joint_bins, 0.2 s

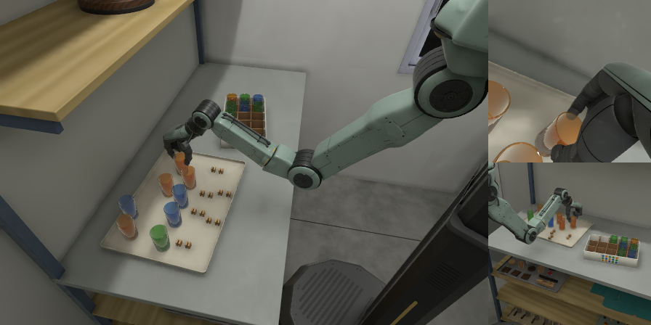R joints -23 29 87 -6 -78 10, 711 265 79, 2 1 -100, 98 22 2, 26, tips 19 25 148, 20 87 150, 8 52 88, -13 48 78. Torso joints 632. Base. Camera -2 673 817, 50 -52 -69, -72 -70 1

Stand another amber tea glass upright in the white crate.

128 128 129 128 127 128 22 128 131 128 128 125 128 128 129 127 128 128 127 128 128 128 128
